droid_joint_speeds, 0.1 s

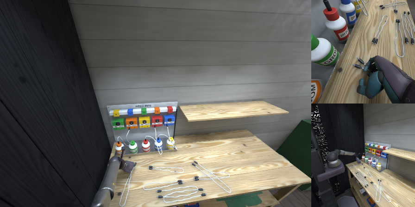R joints -72 97 -69 66 62 52 128, 595 309 45, 49 28 -83, -10 -92 -37, 13, tips 17 27 107, 17 66 108, 6 44 75, -10 40 66, -21 39 60. Torso joints 836. Base. Camera 33 145 930, 87 -12 -47, -13 -99 0

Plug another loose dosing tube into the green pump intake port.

[0.11, -0.26, 0.40, 0.01, -0.55, -0.22, 0.18, 0.87, 0.000, 0.000, 0.000, 0.000, 0.000, 0.000, 0.000, 0.000, 0.000, 0.000, 0.000, 0.000, 0.000, 0.000, 0.000, -0.009, 0.000, 0.000, 0.00]
